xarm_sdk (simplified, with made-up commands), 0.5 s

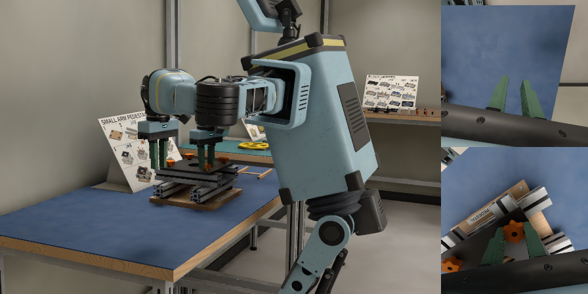R 328 64 141, 0 -1 -100, 34 94 -1, 30. L 302 415 212, 0 0 -100, 23 97 0, 22. Base. Camera -474 1698 525, 41 -89 -17, -91 -42 1
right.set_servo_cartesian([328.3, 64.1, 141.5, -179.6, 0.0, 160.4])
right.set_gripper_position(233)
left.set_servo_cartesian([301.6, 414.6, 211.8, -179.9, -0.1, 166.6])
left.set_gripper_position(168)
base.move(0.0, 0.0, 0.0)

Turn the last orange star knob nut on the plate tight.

right.set_servo_cartesian([328.7, 64.6, 140.8, -180.1, 0.1, 94.0])
right.set_gripper_position(0)
left.set_servo_cartesian([301.6, 414.4, 211.9, -180.0, -0.1, 166.6])
base.move(0.0, -0.1, 0.0)
